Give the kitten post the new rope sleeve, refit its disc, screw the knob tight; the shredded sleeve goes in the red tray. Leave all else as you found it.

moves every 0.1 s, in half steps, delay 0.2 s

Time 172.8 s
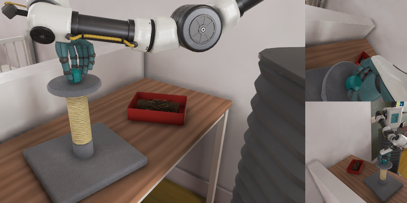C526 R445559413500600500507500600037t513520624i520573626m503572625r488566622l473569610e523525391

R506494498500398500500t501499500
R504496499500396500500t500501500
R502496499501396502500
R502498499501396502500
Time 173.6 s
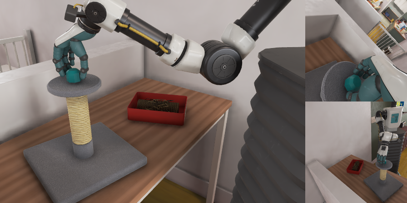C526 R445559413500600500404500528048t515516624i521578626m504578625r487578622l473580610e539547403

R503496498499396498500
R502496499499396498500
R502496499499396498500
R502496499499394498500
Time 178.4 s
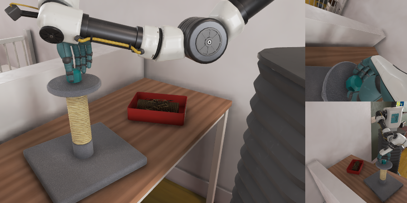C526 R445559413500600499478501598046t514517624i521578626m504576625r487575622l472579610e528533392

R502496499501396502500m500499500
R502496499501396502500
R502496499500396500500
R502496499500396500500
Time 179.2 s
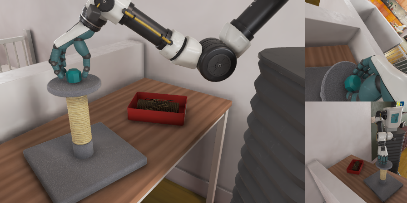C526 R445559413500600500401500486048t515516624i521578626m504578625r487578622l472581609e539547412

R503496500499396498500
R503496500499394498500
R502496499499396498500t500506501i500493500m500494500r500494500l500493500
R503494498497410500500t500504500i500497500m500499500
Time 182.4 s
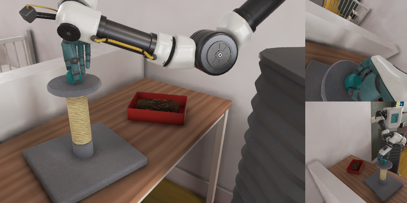C526 R446560413499600499475501597030t513525624i521571625m503568625r488565622l473567609e528532391

R498494501502540499500t509525492m501495498
hold
hold
hold
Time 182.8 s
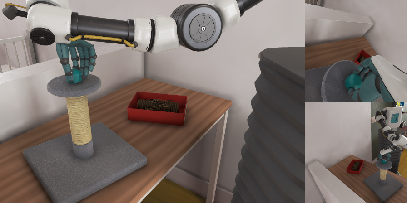C526 R446560412500600500515500599030t513525624i521571625m503568625r488565622l473567609e522523391

R498494501500498500500t504512497i500492498m500497499
R497494500500492500500t499500500i500501500m500501500
R497494500500484500500t500498500i500502500m500503500r500503500l500503500
R497494500500470500500t500496500i500504500m500505500r500505500l500505500
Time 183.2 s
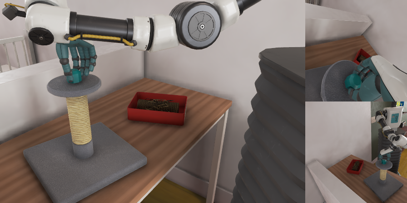C526 R446560412500600500516500599030t514525624i521571625m503568625r488565622l473567609e521523391

R500494500502446499500t501492500i500508500m500508500r500512500l500512500
R503494498502422499500t502492500i500505500m501507500r500511500l500511500
R506496498500404500500t502495500
R506496498500398500500t501499500m501501500
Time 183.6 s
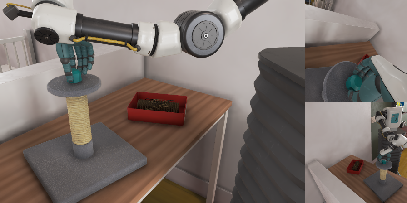C526 R445559413499600500494500600040t513519624i521576625m503574625r488571622l473572609e525529391

R504496499500396500500
R502496499500394500500
R500496500500394500500
R502496499501396502500
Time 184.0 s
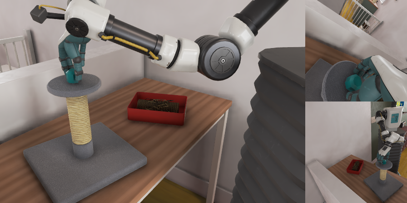C526 R446559413500600499431501572049t515515624i521578625m504578625r488579622l473580609e536542395

R502496499500396500500
R503496498500396500500
R502496499500396500500
R503496498499396498500
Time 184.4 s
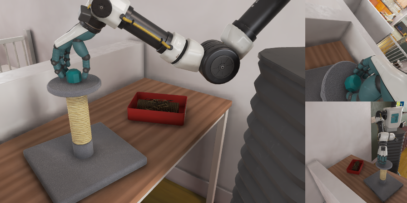C526 R445559413500600500400500505048t515515624i521578625m504578625r488579622l473580609e540547408

R502496499499394498500
R502496499499394498500
R502496499499396498500
R502494499499398498500t500506500i500494500m500495500r500493500l500494500
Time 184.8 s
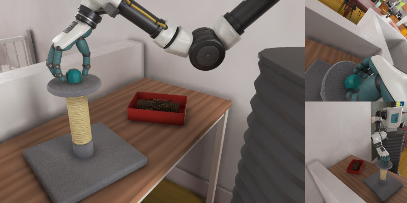C526 R445559413500600501424500435048t515515624i521578625m504578625r488579622l473580609e534542423

R503494498497410500500t500504500i500498500m500500501r500494500l500495500
R504494499497422500500t501519497i500491499m500496500l500495500
R506496498500440500500t500504500i500495500m500496500r500494499l500495500
R505494497501456502500t500498501m500495500l500495500
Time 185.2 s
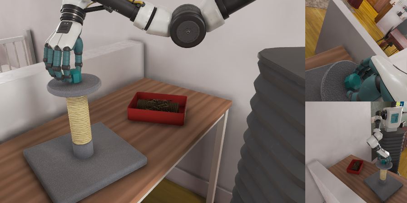C526 R445559413500600500491500400041t515519624i521575625m504576625r488573622l473575609e519522424

R505494497501472502500i500501500m500495500r500495500l500496500
R504496499500484500500m500495500
R504496499500496500500t500510498i500494499m500498499r500498500l500498500
R504496499500504500500t502528492i500483497m500495498l500498500
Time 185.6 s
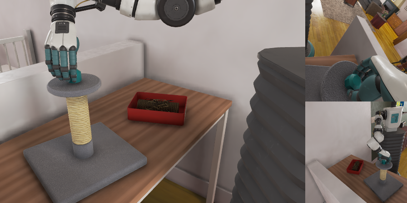C526 R445559413500600500519500402037t515520625i521573626m504571625r488568621l473570609e514514421

R503498500502522499500t503534488i500480495m500493497
R502496499502544499500t503531489m500492497
R503496498501564502500t504532489i499479494m500489497r500498500l500498500
R503496498501578502500t504534487i498477493m500488496
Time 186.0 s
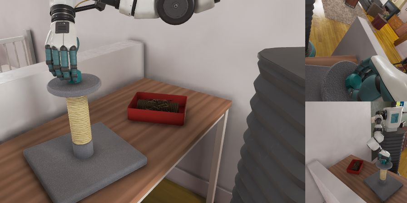C526 R445559413501600500511500401031t515525624i522572626m504570625r488566621l472568609e517519422

R502496496501588502500t503528491i498481495m500490497
R500496497500596500500t503524493i498484496m500492498
R500496497500602500500t503523493
R500496497500604500500t503524493m501493498
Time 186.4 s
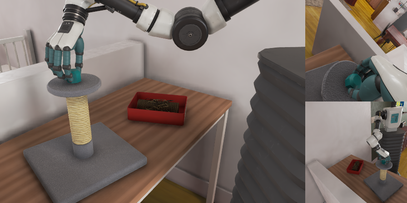C526 R445559413500600500464500407031t515525624i521571625m504569625r488564621l472566609e526533426

R500496497501606502500
R500496497501604502500
R500496497502604499500t502524493i500485496m500494498
R500496497502604499500t502523493i500486496
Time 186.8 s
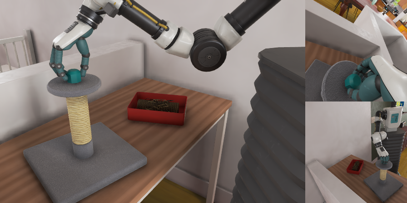C526 R446559413500600499410500456031t516524624i521571625m504568625r488564621l472566609e537545420

R499496496502604499500i499486497
R499496496502604499500t502522494
R500496497502604499500t503523493
R499496498502604499500
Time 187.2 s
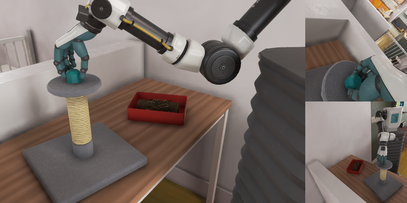C526 R446559413500600499404500529031t515523624i522570625m504568625r488564621l472566609e540547403

R499496498502604499500
R499496498502606499500
R500496497502602499500
R500496497500590497500
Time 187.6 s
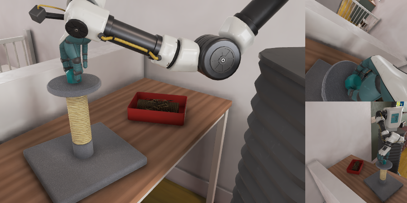C526 R446560413499600499457501590031t514523624i521570626m504568625r488564621l472566609e531536392

R502494499500570497500
R502494499500540497500t505522494
hold
hold
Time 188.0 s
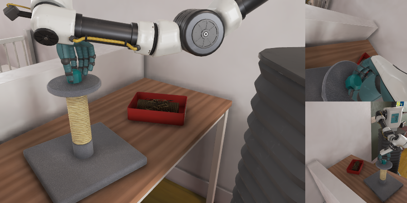C526 R445560413499600500510500600031t513524624i521570626m504569625r488564621l472566609e523525391

Rt506521495i500487497m501494498
R502494499499498498500t502510498i500494499m500497499
R500496500499494498500t499500500i500501500m500501500
R500496500500484500500t499498500i499502500m500503500r500503500l500503500
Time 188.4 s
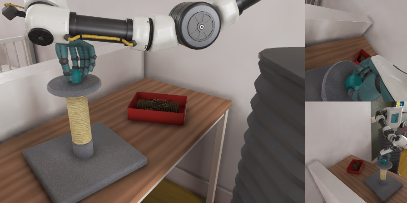C526 R445560413499600500516500599031t514523624i521570626m504569625r488564621l472566609e521523391

R502496499500470500500t500496500i500505500m500504500r500505500l500505500
R503496498500446497500t501493500i500508500m500508500r500512500l500513500
R505496497500422497500t502493500i500506500r500511500
R506496498500406500500t502496500i500503500r500508500l500508500
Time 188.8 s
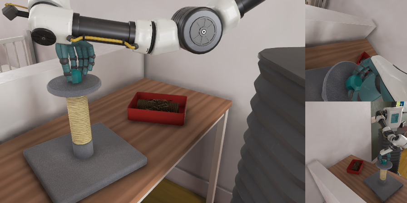C526 R445560413499600500505500600037t513520624i521573626m504572625r488567621l472569609e523526391

R504496499500400500500t501500500
R502496499500396500500
R502498499500394500500i500499500r500501500
R502498499500394500500
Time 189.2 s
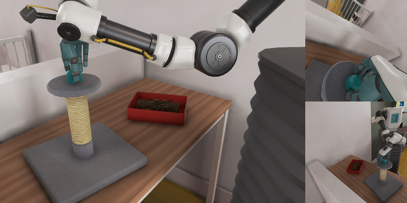C526 R445560413500600499445501584049t515515624i521578626m504578625r488578621l472580609e534540393

R502496499500396500500
R502496499500396500500
R503496498498396501500
R503496498498396501500
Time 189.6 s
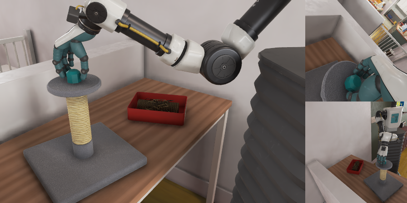C526 R445560413500600500403500524048t515516624i521578626m504578625r487578621l472580609e540547403

R503496498499396498500
R502496499499396498500
R502496499499396498500
R503496500499396498500
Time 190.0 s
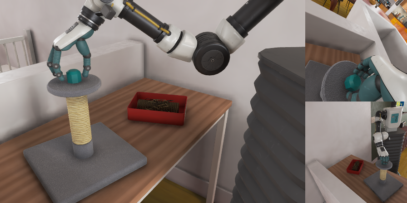C526 R445560413500600501413500451048t515516624i521578626m504578625r487578621l472580609e537545420

R503494498499396498500t500506500i500494500m500494500r500494500l500494500
R503494498499408498500t500511500m500488500r500489500l500489500
R503494498500422500500i500494500
R504496499500440500500t500504500i500493500m500495500r500495500l500495500
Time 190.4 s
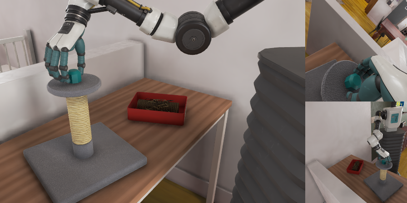C526 R445560413500600501469501405045t515517624i521576626m504577625r487577621l472579609e525531425

R505494497500456500500t500509498i500492498m501499499r500496500l500496500
R506496498500472500500t502524493i500485496m501496498
R504496499500484500500t502528491i500485496m501495498
R504494499500496500500t502526492i500484496m500493498r500498500l500498500
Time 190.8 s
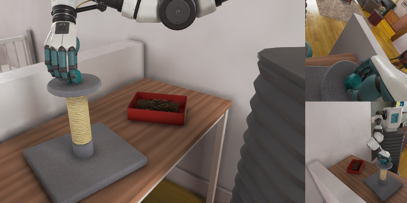C526 R445560413500600500514500401032t515523625i521571626m504568625r487568621l472569609e515515421

R506494498501504502500t503527491i499482495m500492498r500498500
R505494497501520502500t502525492i499483495r500498500
R503494498500542500500t502519494i499486496m500494498
R503494498500560500500t502517495i499488497m500495498
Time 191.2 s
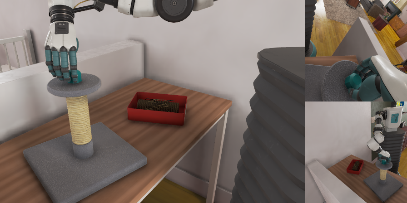C526 R445560413500600500520500402029t515525624i521571626m504568625r488564621l472566609e514513421

R503496498500576500500t502515496i499489498m500496499
R503496498501588502500t502514497
R503494498501596502500i500490498m501497499
R502496496500600500500t503515497m501496499
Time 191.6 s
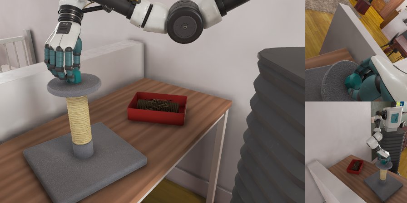C526 R445560413500600500481500402030t514524624i521570626m503568625r488563621l472566609e523528425

R500496497500604500500t503517496i500489498
R502496496500606500500t503519495i499488497
R502496496500606500500
R501496494500604500500t503518495i499489497
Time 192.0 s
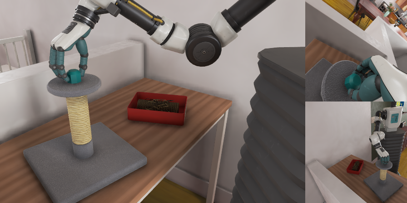C526 R445560413500600500422500438030t515524624i521570626m504568625r488563621l472566609e535542423

R499496496503604500500t503517496
R499496496502604499500t504517496i500490498
R499494496502604499500
R499494496502606499500
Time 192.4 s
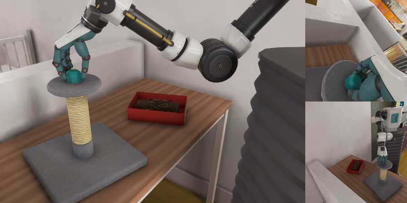C526 R446560413500600499400500508030t514523624i521570626m504567625r488563621l472566609e540548407

R499494496502606499500
R499494496502604499500
R498494497502604499500
R498494497502602499500t505516496i499491498m500497499
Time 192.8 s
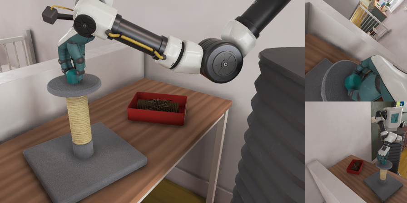C526 R446560413500600499433501574030t514523624i522570626m504567625r488563621l472566609e537542395

R498494497502590499500
R499494498502574499500
R499494498502544499500
hold
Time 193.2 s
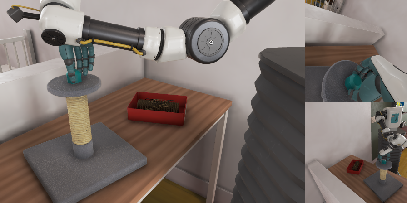C526 R446560413499600500497500600030t513524624i521570626m504568625r488563621l472566609e525529391

hold
Rt507517496i499490497
hold
Rt503509498i500495499m500498499
